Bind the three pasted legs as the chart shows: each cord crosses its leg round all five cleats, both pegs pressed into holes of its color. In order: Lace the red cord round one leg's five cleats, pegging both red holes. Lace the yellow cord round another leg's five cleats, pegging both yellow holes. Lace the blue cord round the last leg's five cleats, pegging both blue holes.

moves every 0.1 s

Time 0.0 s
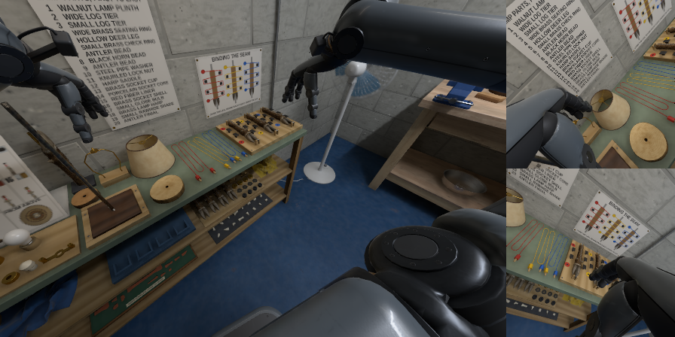C543 R534546363500600500457500590096t517487622i529606624m506607625r482607621e609514279 L411541332501600500543500409096t517513622i529394623m506393625r482393621e382540240 E475544

hold
E490498
E466494
E433487
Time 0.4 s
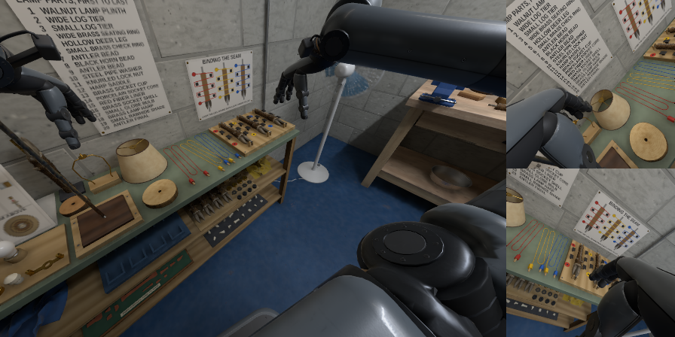C542 R523546365500600500451500587096t517487622i529606624m506607625r482607621e605514286 L404542324501600500549500413096t517513622i529394623m506393625r482393621e381540231 E471543

E401481
E380477
E376477
E389479
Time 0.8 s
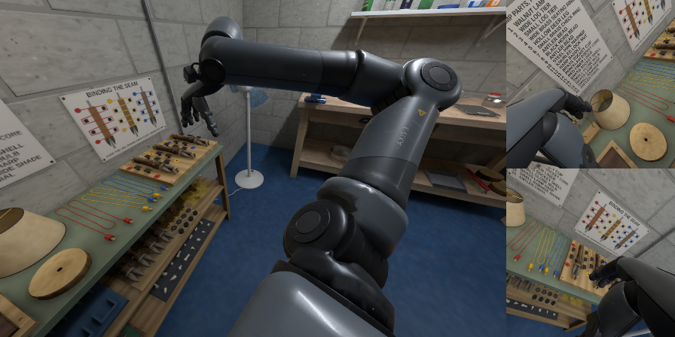C537 R455549357500600500415500553096t517487622i529606624m506607625r482607621e563517326 L368544264500600501585500447096t517513622i529394623m506393625r482393621e393542171 E443537

E418485
hold
hold
hold
